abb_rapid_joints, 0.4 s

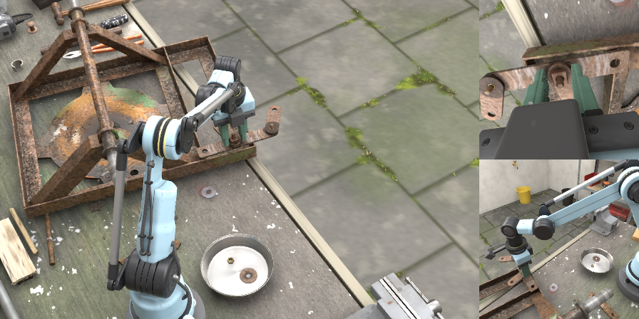R joints -43 35 120 0 90 143, 337 311 77, 0 0 -100, -98 18 0, 32. Camera -148 -683 1299, 29 58 -76, 86 -50 -6
MoveAbsJ [-42.7,34.7,119.9,0.1,90.1,143.0], vmax, fine, tool0;
g_MoveTo 31.7;

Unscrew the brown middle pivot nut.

MoveAbsJ [-42.7,34.8,120.1,0.1,90.1,143.0], vmax, fine, tool0;
g_MoveTo 0.0;
